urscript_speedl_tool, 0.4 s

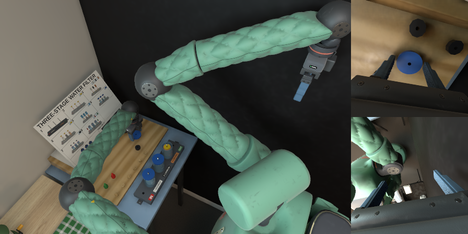R 377 537 569, 0 100 0, 51 0 86, 110. L -243 1147 836, 0 100 1, 46 -1 89, 67. Base. Camera 2059, -1 77 64, 100 2 0

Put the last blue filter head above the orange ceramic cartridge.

speedl(in_tool([0.000, 0.000, 0.000, 0.00, 0.00, 0.00]), a=5) # right
rq_move(0) # right
speedl(in_tool([-0.004, 0.000, -0.021, 0.00, 0.00, 0.00]), a=5) # left
rq_move(135) # left
set_base([0.000, 0.000, 0.000])
